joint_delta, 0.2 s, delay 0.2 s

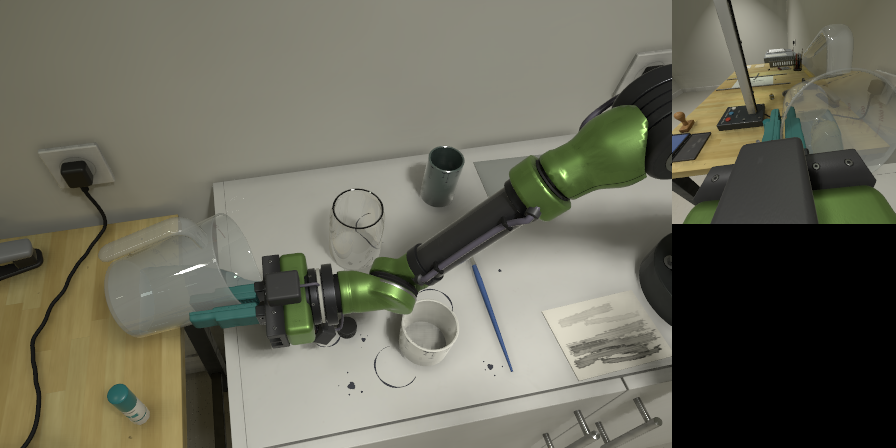R joints -43 54 0 86 18 -55 6, 520 475 139, 76 65 -6, 66 -75 11, 9. Camera 257 610 667, 32 -49 -81, -83 -56 2

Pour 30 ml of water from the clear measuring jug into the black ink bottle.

R500501500500502493500491
